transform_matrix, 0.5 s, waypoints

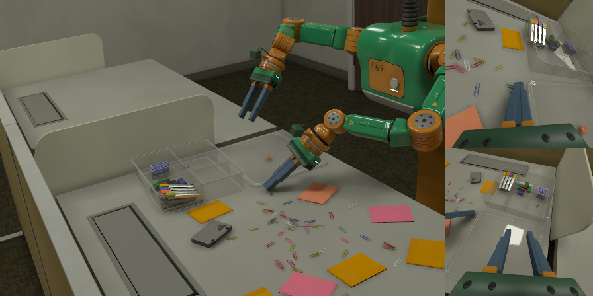R 458 -190 124, 66 15 -74, 20 -98 -2, 34. L 524 25 17, 70 -30 -65, 0 -91 41, 0. Camera 1131 1105 668, -38 -84 -40, -89 45 -10
right matrix: 0.726 0.202 0.657 0.458 0.133 -0.979 0.153 -0.190 0.674 -0.024 -0.738 0.124; gripper: 0.034
left matrix: 0.715 -0.005 0.699 0.524 0.284 -0.912 -0.297 0.025 0.638 0.411 -0.651 0.017; gripper: 0.000

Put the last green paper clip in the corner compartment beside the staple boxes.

right matrix: 0.727 0.196 0.658 0.458 0.131 -0.980 0.147 -0.190 0.674 -0.020 -0.738 0.124
left matrix: 0.778 -0.161 0.607 0.477 0.139 -0.899 -0.415 0.025 0.613 0.407 -0.677 0.013
